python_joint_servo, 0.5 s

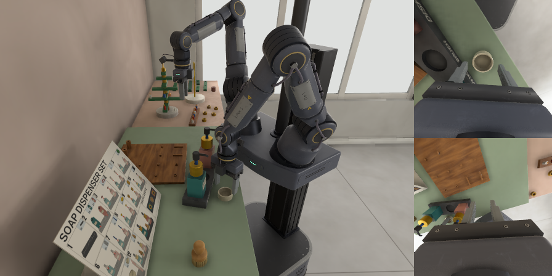R joints -29 -13 -26 120 -27 74 58, 292 -289 282, 0 0 -100, -72 -69 0, 33. L joints -17 42 6 127 -52 29 -94, 325 80 54, -1 0 -100, -26 96 0, 71. Torso joints 520. Base. Camera 768 644 672, -47 -73 -50, -84 54 0
right.servo_j([-0.501, -0.222, -0.449, 2.094, -0.463, 1.297, 1.004])
right.gripper.move(0.033)
left.servo_j([-0.297, 0.734, 0.106, 2.215, -0.899, 0.512, -1.634])
left.gripper.move(0.071)
torso.move(0.520)
base.move(0.000, 0.000, 0.000)

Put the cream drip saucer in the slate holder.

right.servo_j([-0.500, -0.219, -0.451, 2.095, -0.461, 1.293, 1.003])
left.servo_j([-0.305, 0.747, 0.092, 2.215, -0.917, 0.494, -1.616])
